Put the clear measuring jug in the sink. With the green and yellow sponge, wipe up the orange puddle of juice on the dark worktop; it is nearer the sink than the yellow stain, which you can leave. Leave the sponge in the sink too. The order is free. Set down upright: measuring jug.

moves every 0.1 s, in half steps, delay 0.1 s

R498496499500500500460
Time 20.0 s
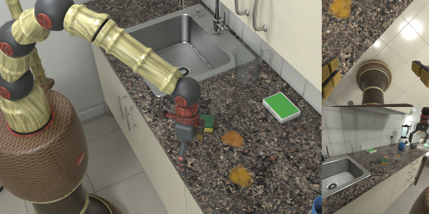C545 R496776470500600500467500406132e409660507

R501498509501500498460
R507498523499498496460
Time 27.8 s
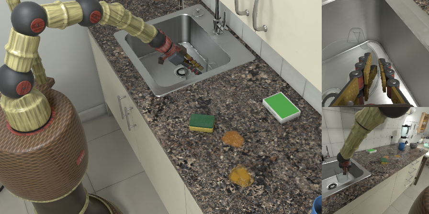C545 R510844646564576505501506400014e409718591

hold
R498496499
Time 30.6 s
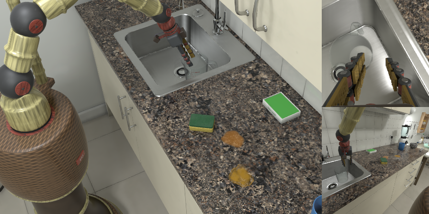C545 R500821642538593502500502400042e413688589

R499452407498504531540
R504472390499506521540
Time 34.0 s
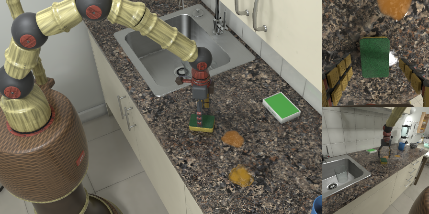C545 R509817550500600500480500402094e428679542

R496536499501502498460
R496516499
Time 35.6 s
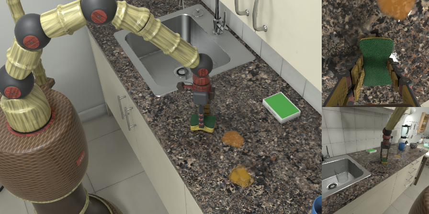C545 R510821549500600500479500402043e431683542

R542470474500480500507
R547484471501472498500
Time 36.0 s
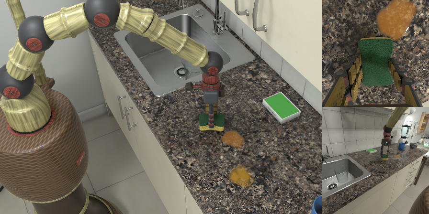C545 R519817544500600500494500400050e434684540

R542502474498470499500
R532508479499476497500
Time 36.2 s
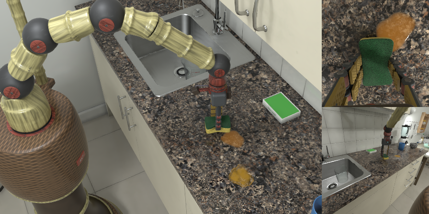C545 R524817542499600500503500400048e437688538

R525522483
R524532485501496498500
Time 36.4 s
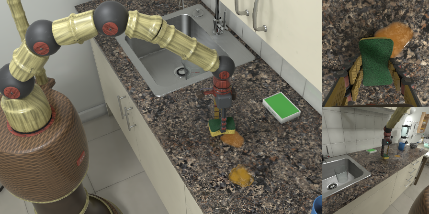C545 R527818540499600500512500401048e439690537

R517534487
R511526491
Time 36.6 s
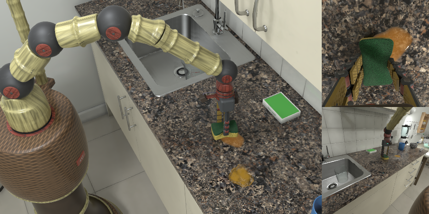C545 R531822538500600500514500401044e442694536

R504512495501500498490
R499506497501500498497
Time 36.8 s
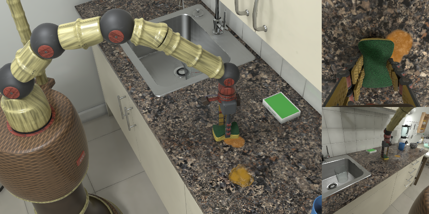C545 R532824538500600500514500401043e443697536

R499504497
R499504497498500499500
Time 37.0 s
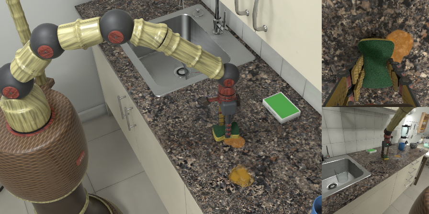C545 R532824538500600501514501401043e444697536

hold
R496504499500500500505
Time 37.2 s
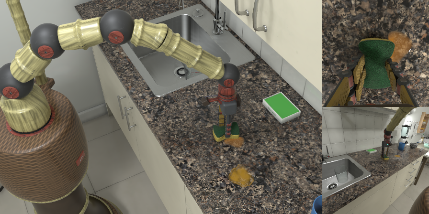C545 R532824538500600500514500401041e444698536

R496502499500500500497
hold
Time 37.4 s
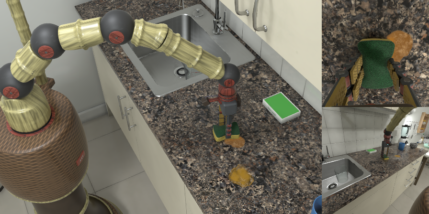C545 R532825538500600500514500401046e444698536

hold
hold
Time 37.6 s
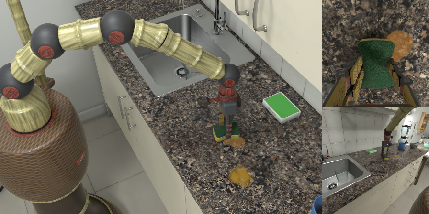C545 R532825538500600500514500401046e444698536

hold
R493502483
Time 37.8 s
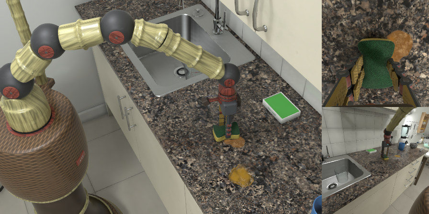C545 R532825538500600500514500401044e444698536

R488502465499502497500
R492502441499502497508
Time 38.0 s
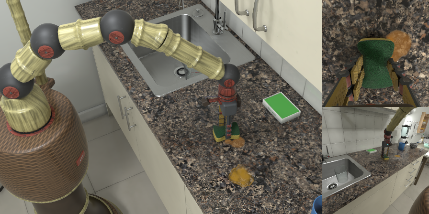C545 R532825536500600500514500401044e444698536

R498502428
R514502427500500500500
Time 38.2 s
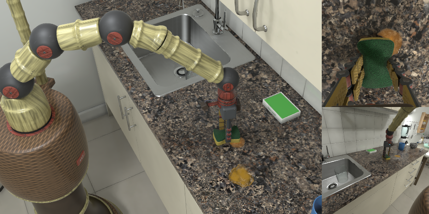C545 R532825530501600500513500401044e443697533

R528502440
R539502464
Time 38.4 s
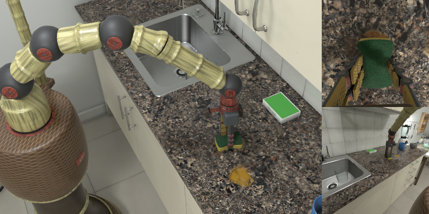C545 R533825525501600501514500401045e444698529

R543502491
R539500523
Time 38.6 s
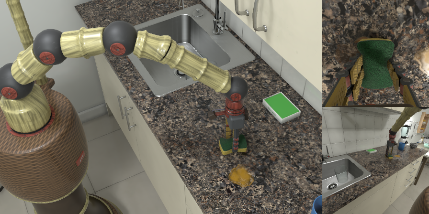C545 R538825521500600501514501401046e446702527

R531500548
R514500568
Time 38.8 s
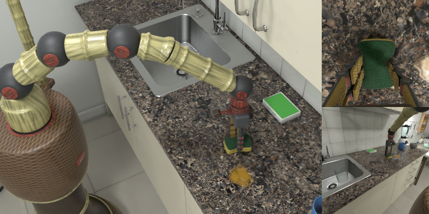C545 R541825522500600500513500401045e448705528

R494502576
R474500572
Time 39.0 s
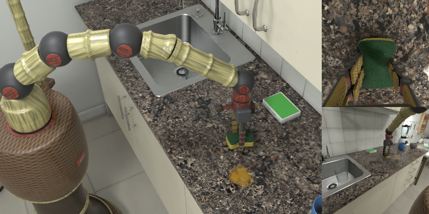C545 R544825530501600499513499401045e449707531

R459502560
R448502536
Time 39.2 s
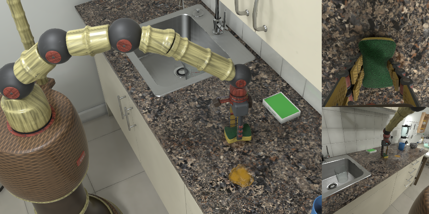C545 R541825537501600499513499401045e448705535

R446502512
R450502479
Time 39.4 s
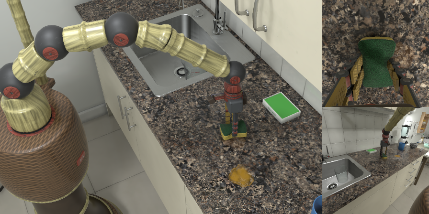C545 R537825540502600499514499401045e446701537

R458504455
R474504432
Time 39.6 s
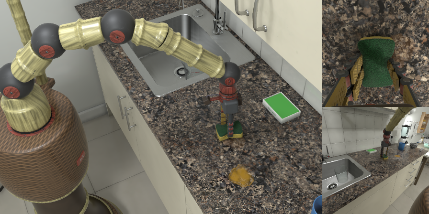C545 R533824538502600500514500401045e444698537

R491502424
R512502426499500502506
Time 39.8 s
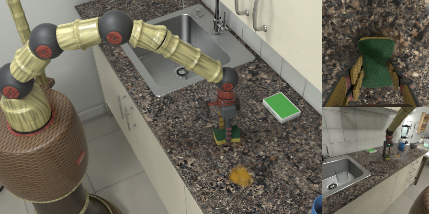C545 R532824533502600500514500401046e443696533

R527502437
R540502461
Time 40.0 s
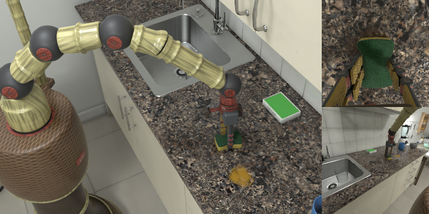C545 R533824524501600501514501401046e444698529

R542502486
R541502517
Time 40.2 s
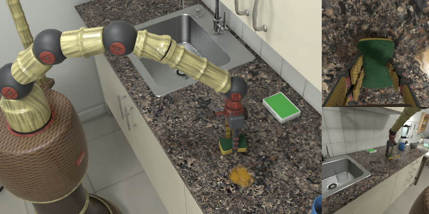C545 R538825521500600501514501401045e446702527

R531502542
R515500564
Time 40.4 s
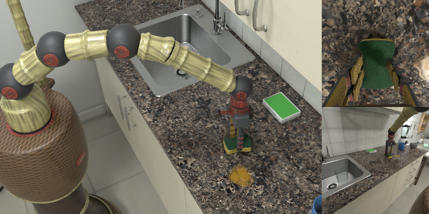C545 R542825523500600500514500401045e448705528

R499502575
R480500575
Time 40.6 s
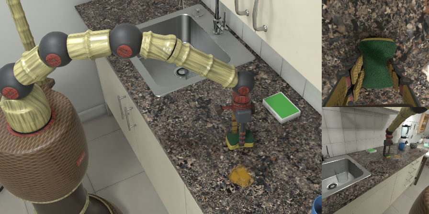C545 R544825529500600500514500401045e449707531

R463498568
R455480561
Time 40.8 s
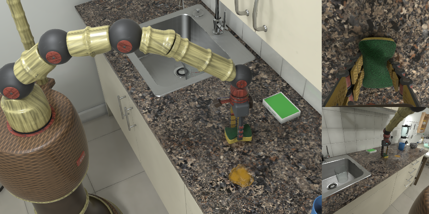C545 R542825536501600499514499401045e449705535

R453460560
R446448569
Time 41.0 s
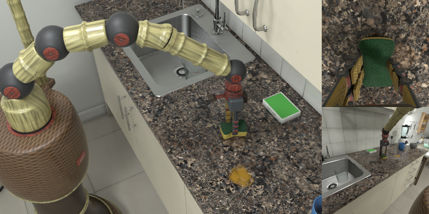C545 R538823542501600500514499401045e446701538

R440448575
R436456574
